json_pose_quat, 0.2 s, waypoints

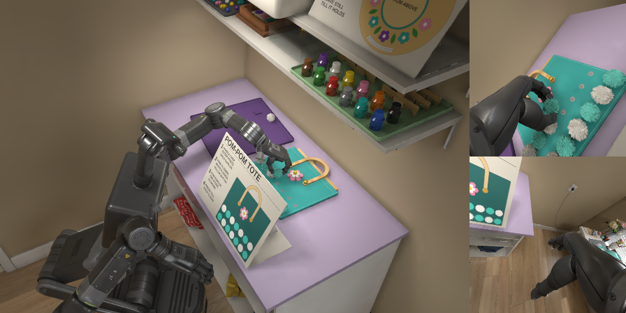R 320 -346 1043, 0 0 -100, 100 0 0, 96, tips 15 -12 123, 21 106 124, 4 106 125, -13 107 122, -28 104 102. L 588 218 890, 0 0 -100, -99 -12 0, 28, tips 15 -26 124, 24 -68 125, 7 -69 125, -10 -43 56, -22 -42 51. Base. Camera 514 -955 2060, -6 73 -68, 100 6 -3
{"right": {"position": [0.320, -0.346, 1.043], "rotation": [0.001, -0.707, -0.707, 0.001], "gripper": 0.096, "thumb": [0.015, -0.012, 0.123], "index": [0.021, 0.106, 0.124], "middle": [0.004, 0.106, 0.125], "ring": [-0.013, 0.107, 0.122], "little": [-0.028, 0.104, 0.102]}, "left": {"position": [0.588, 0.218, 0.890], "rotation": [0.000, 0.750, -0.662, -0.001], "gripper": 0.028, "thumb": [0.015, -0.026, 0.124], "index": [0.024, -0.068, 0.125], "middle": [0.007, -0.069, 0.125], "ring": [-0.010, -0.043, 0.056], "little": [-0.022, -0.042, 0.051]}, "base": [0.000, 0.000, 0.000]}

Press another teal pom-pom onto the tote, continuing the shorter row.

{"left": {"position": [0.587, 0.219, 0.891], "gripper": 0.012, "thumb": [0.017, -0.053, 0.115], "index": [0.022, -0.054, 0.121], "middle": [0.006, -0.055, 0.120], "little": [-0.021, -0.042, 0.051]}}
